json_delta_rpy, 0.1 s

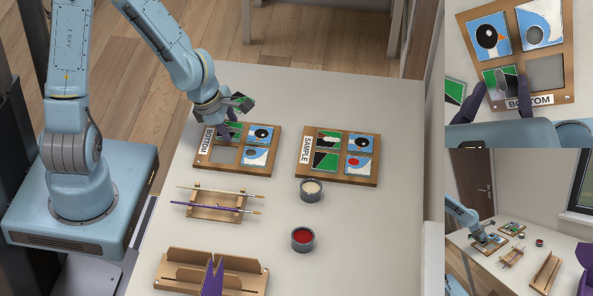R 383 136 32, 38 0 -93, 0 -100 0, 57. Camera 672 -1070 1193, -17 70 -70, 98 21 -3

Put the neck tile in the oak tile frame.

{"arm": {"position": {"x": 0.3, "y": -0.1, "z": -1.4}, "grip": 0.68}}
